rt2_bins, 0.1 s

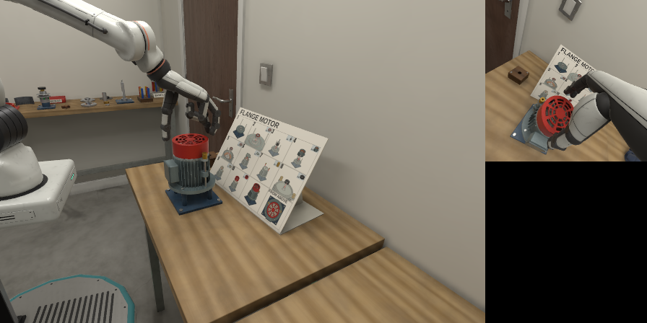R 573 -60 241, 1 3 -100, 98 20 1, 121, tips 23 -4 177, 33 137 180, 9 139 178, -14 60 81, -32 58 74. Base. Camera 459 -889 512, 30 86 -41, 95 -32 3

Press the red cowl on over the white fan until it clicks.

0 124 127 142 128 128 128 2 128 128 128 128 128 128 128 128 128 128 127 132 127 129 129 128 128 128
